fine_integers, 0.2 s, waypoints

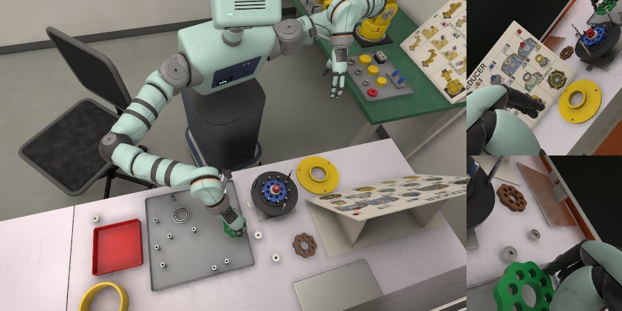R 653 -248 70, 1 -1 -100, 95 30 0, 44, tips 13 0 104, 13 77 107, 5 37 56. L 419 209 241, 0 0 -100, -94 33 0, 81, tips 13 10 103, 18 -89 104, 3 -90 105. Base. Camera 827 -345 832, -45 23 -86, 45 90 1
65346,-24828,7032,18543,25262,-21,4438,1266,-26,10430,1339,7677,10712,508,3667,5564,41908,20932,24128,-18111,25650,-63,8060,1275,1032,10332,1781,-8902,10426,343,-8951,10525,0,0,0

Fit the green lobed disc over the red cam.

64408,-20821,10288,16925,26381,-16,2932,1355,2138,10431,1384,6133,10858,507,3666,5458,41922,20942,24116,-18111,25652,-69,8060,1275,1032,10332,1781,-8902,10426,343,-8951,10525,0,0,0
